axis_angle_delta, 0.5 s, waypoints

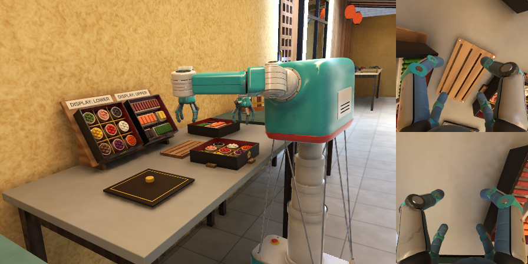R 380 -77 868, 1 -1 -100, 80 -59 1, 79, tips 0 -46 123, 47 0 123, 0 46 123, -46 0 123. L 521 204 916, 0 0 -100, -23 -97 0, 82, tips 0 48 123, 47 0 123, 0 -47 123, -47 0 123. Base. Camera -411 1221 1188, 63 -74 -24, -77 -64 -4

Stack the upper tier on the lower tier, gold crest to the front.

right position: 0.1 0.1 -0.1; rotation: -0.57 0.79 -0.20 0.1; gripper: 8.0; thumb: 0.0 0.0 0.1; index: 0.0 0.0 0.0; middle: 0.0 0.0 0.0; ring: 0.0 0.0 0.0
left position: 0.1 0.1 0.0; gripper: 8.2; thumb: 0.0 0.0 0.0; index: 0.0 0.0 0.0; middle: 0.0 0.0 0.0; ring: 0.0 0.0 0.0
base: -0.4 0.1 -1.3
